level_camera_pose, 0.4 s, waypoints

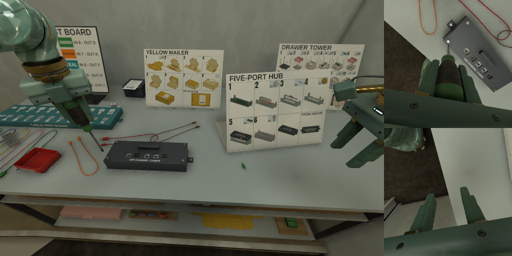R 327 246 191, 0 100 0, 6 0 100, 39. L -300 249 307, -1 100 0, 86 1 51, 29. Base. Camera 475, 0 68 74, 100 0 0
R582561298500600500506500600039 L425562327499600500586501551029 B500500500

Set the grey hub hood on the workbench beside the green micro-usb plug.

L425562327499600500586501551019 B500503500
